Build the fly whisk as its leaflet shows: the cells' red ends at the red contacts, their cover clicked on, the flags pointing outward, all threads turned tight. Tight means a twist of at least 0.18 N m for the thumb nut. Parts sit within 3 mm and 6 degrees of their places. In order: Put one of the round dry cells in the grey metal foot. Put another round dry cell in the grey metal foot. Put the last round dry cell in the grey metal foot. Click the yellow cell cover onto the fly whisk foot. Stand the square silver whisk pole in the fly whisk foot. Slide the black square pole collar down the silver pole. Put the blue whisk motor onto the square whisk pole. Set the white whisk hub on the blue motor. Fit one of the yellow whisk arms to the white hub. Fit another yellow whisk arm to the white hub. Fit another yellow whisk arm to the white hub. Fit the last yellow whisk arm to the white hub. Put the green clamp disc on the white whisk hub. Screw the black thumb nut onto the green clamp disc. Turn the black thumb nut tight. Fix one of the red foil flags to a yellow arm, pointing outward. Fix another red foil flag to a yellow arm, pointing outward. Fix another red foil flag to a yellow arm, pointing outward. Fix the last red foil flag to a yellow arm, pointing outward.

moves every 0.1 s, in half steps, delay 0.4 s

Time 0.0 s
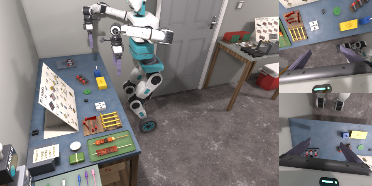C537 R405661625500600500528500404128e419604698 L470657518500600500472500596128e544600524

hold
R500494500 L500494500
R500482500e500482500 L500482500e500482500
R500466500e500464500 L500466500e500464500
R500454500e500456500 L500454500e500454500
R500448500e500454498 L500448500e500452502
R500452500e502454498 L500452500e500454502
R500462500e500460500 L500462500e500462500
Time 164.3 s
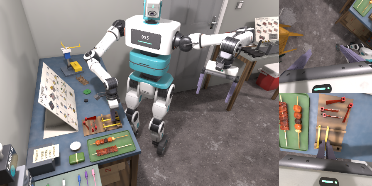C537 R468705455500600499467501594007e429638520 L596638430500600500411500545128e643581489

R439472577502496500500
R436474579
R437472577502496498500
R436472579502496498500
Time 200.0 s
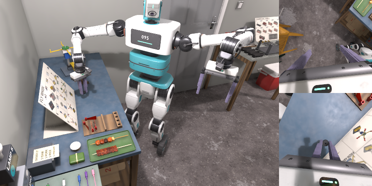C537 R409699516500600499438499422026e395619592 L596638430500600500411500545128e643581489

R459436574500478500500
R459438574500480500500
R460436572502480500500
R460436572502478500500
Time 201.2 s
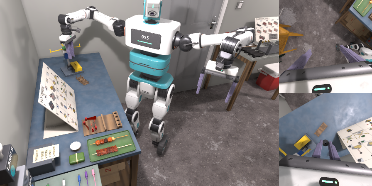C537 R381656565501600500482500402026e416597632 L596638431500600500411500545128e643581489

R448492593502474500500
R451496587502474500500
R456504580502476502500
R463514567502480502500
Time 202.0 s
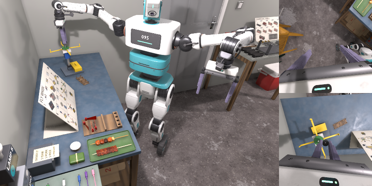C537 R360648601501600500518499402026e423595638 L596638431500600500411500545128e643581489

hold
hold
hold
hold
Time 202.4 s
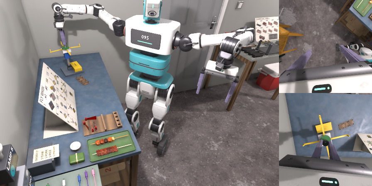C537 R357653606501600500523500403026e424596639 L596638431500600500411500545128e643581489

hold
R498502498
R496506497
R498512500
R500516502
R500516500
R500514500
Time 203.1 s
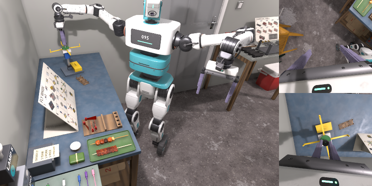C537 R357653606500600500523500403026e423596638 L596638431500600500411500545128e643581489

R500508500
hold
hold
R500506500
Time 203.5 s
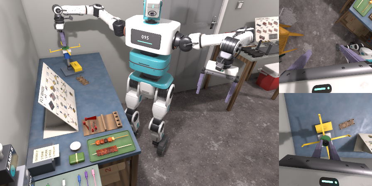C537 R357657606500600500523500403026e423596639 L596638431500600500411500545128e643581489

R500510500
R500510500
R500506500500504500500e502510502
R500504500500528500500
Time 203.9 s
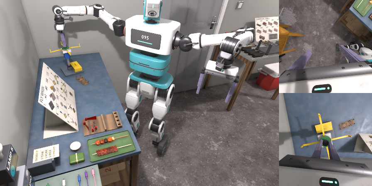C537 R357658606500600500523500403026e424596639 L596638431500600500411500545128e643581489

R500504500500558500500
R500504500500586500500
R500504500498604500500e500496500
R500504500498612500500
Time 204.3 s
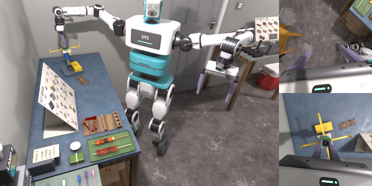C537 R357659606500600500514500401025e424597639 L596638431500600500411500545128e643581489

R500504500500614500500
R500504498500614500500e502496500
R500504498500616500500
R500504500498616500500
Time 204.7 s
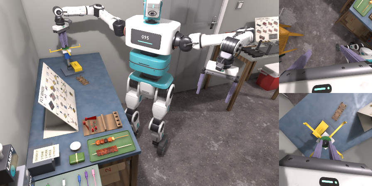C537 R357659606500600500444500417025e424596639 L596638431500600500411500545128e643581489

R500504500498614500500e500496500
R500504500500614500500
R498504500500614500500
R500504500498614500500e498494498
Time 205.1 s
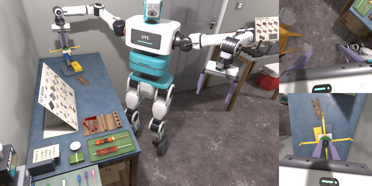C537 R357659606500600500402500479025e424594639 L596638431500600500411500545128e643581489

R500504500498616500500
R500504500500616500500
R500504500500614500500e500490498
R500504498500614500500
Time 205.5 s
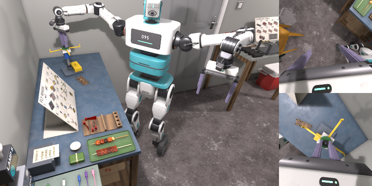C537 R357659606500600500427500569025e425592639 L596639430500600500411500545128e643581489

R500504500498614500500
R500504500498614500500e500492498
R500504498500616500500
R500504498500616498500
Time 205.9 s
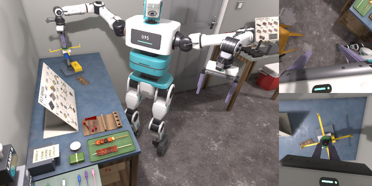C537 R357659606499600500495500600025e425590638 L596638430500600500411500545128e643581489

R500504498498614500500e499490496
R500504498498614500500
R500506498498614500500
R500506498500614500500e499490496
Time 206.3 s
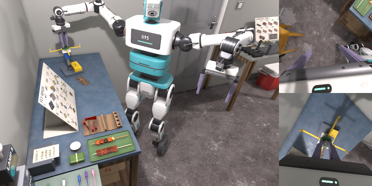C537 R357659606499600501580500560025e425587637 L596638431500600500411500545128e643581489

R500504498500612500500
R498504498498596500500
R498504500498574500500
R500504498500542500500
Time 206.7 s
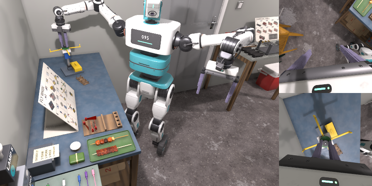C537 R357659606500600501598501478025e425584636 L596638430500600500411500545128e643581489

hold
hold
hold
R500504500498500500512
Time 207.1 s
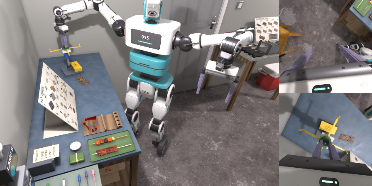C537 R357659606500600501572501430025e425581635 L596638431500600500411500545128e643581489

hold
hold
hold
hold
hold
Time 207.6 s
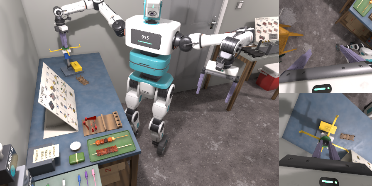C537 R357659606500600500571500430025e425581635 L596638431500600500411500545128e643581489

R500500500500484500500
R498500500500458500500
R498500500500430500500e499516506
R500500500500404500500
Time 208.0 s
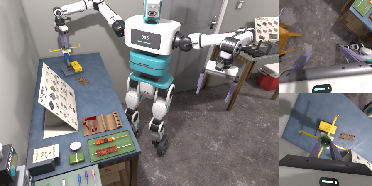C537 R357660606500600500571500430037e425581635 L596638431500600500411500545128e643581489

R500500500500392500500
R500500500500388500500e499518506
R500500500500386500500
R500500500500388500500
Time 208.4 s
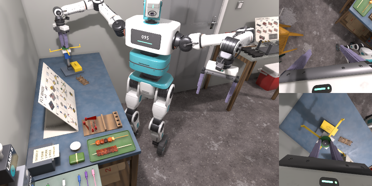C537 R357660606500600500593500463037e425584636 L596638431500600500411500545128e643581489

R500500500500388500500e499514504
R500500500500388500500
R500500502500388500500
R500500500500386500500e499514504
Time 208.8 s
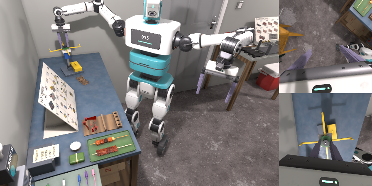C537 R357660606500600500589500547037e425587637 L596638431500600500411500545128e643581489

R500500500500386500500
R500500500500388500500
R500500500500388500500e500510502
R500500500500388500500
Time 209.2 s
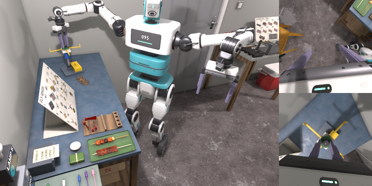C537 R357660606500600500523500597037e424590638 L596638431500600500411500545128e643581489

R500500500500388500500e498512502
R500500500500388500500
R500500500500386500500
R500500500500386500500e500510502
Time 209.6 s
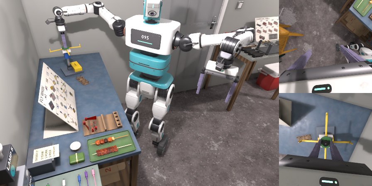C537 R357660606500600500441500581037e424592638 L596638431500600500411500545128e643581489

R500500500500388500500
R500500500500388500500
R500500500500388500500e496508499
R500500500500388500500
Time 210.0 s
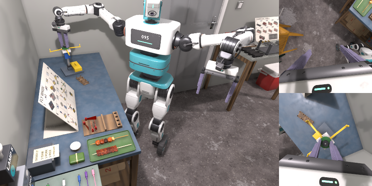C537 R357660606500600500400500507037e424594639 L596638431500600500411500545128e643581489

R500500500500388500500e496510499
R500500500500386500500
R500500500500396500500
R500500500502416500500
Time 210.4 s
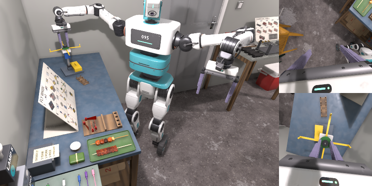C537 R357660606500600500422500437037e424595639 L596638431500600500411500545128e643581489

R500500500502444500485e498506500
R500500500500476500500
hold
hold
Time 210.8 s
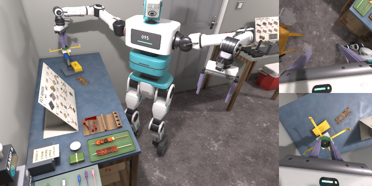C537 R357660606500600499502499400037e424596639 L596638431500600500411500545128e643581489

hold
hold
hold
R500500500500500500493
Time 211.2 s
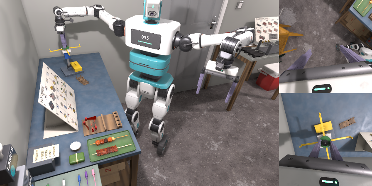C537 R357660606500600500519500402028e424597639 L596638431500600500411500545128e643581489

hold
R500500500500500500504
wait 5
R500500500500528500500
R500500500500560500500
R500500500500586500500
R500500500500604500500e500498500
R500500500500610500500
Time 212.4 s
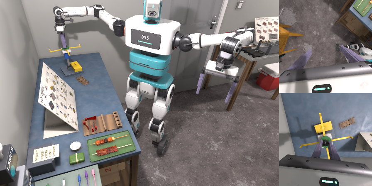C537 R357660606500600500516500401027e424597639 L596638431500600500411500545128e643581489

R500500498500612500500
R500500498500614500500e498494498
R500500500498612500500
R500500500498612500500
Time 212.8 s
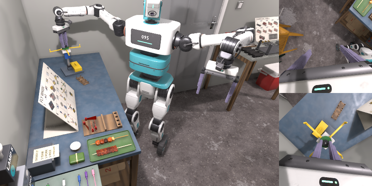C537 R357660606499600500441500419027e424596639 L596638431500600500411500545128e643581489

R500500500500614500500e502498500
R500500500500614500500
R500500500500612500500
R500500500500612500500
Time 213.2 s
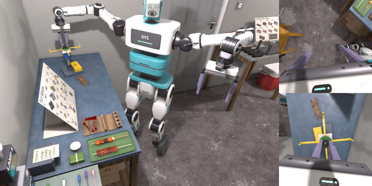C537 R357660606500600500400500492027e424594639 L596638431500600500411500545128e643581489

R500500500498614500500e502496500
R502500500498614500500
R500500500500612500500
R500500498500612500500
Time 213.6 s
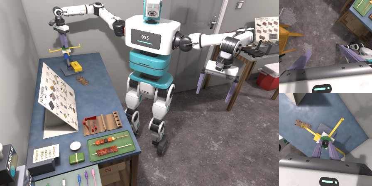C537 R357660606500600501429499571027e424592638 L596638431500600500411500545128e643581489

R500500498500614500500e500494498
R500500498498612500500
R500500500498612500500
R500500500500614500500e502490498
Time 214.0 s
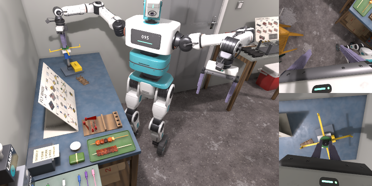C537 R357660606500600500497500600027e424591638 L596638431500600500411500545128e643581489

R500500498500614500500
R500500498500612500500
R500500500500612500500
R500500500500612500500e503486496
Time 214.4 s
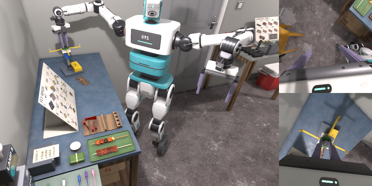C537 R357660606500600500581500559027e425588637 L596638431500600500411500545128e643581489

R500500500500610500500
R500500500500594500500
R500500500500572500500e500494498
R500500500500540500500
